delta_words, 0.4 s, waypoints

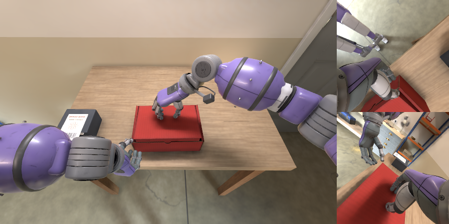R 0 443 330, -1 100 1, -100 -1 -2, 35, tips 15 22 124, 21 72 126, 4 71 125, -12 72 121. L -123 460 212, 16 53 83, -2 -84 54, 28, tips 15 -25 125, 21 -68 126, 4 -69 125, -13 -69 122. Base. Head 0 52. Camera 548, 0 79 62, 100 0 0

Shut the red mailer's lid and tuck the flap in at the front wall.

R right 2 down 16 near 40 tipaway 0 close 1t500500500i501501500r500500500 L left 101 down 5 away 7 tipaway 10 ccw 3 tipleft 2 close 2t500499500i501500500m500502500r500502500 B500500500 E500499
